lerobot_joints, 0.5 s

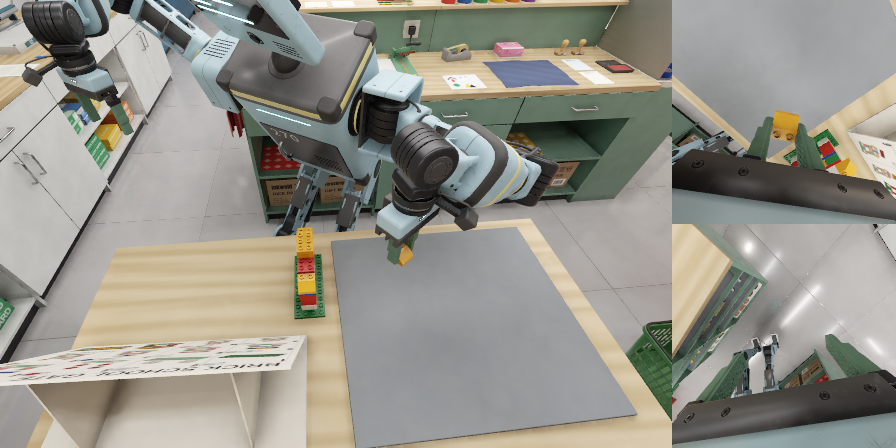R joints 13 133 36 108 131 -87 38, 435 -313 220, 0 0 -100, 0 -100 0, 110. L joints 123 77 -63 113 -78 116 111, 408 421 154, 0 0 -100, 95 -31 0, 31. Torso joints 336. Base. Camera 789 495 625, -60 -33 -73, -49 87 0
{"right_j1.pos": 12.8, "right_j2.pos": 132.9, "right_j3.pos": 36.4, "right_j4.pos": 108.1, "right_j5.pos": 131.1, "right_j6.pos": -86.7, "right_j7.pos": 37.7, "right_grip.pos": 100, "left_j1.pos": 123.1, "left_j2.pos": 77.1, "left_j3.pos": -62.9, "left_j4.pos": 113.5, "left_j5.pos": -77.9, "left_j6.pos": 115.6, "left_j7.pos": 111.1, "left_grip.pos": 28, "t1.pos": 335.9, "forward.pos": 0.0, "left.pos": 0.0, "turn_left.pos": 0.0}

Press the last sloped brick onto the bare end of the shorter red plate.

{"right_j1.pos": 13.1, "right_j2.pos": 133.0, "right_j3.pos": 36.0, "right_j4.pos": 108.1, "right_j5.pos": 131.3, "right_j6.pos": -86.4, "right_j7.pos": 37.6, "right_grip.pos": 100, "left_j1.pos": 138.6, "left_j2.pos": 60.5, "left_j3.pos": -80.0, "left_j4.pos": 106.7, "left_j5.pos": -74.6, "left_j6.pos": 110.6, "left_j7.pos": 100.3, "left_grip.pos": 1, "t1.pos": 336.4, "forward.pos": 0.0, "left.pos": -0.1, "turn_left.pos": 0.0}
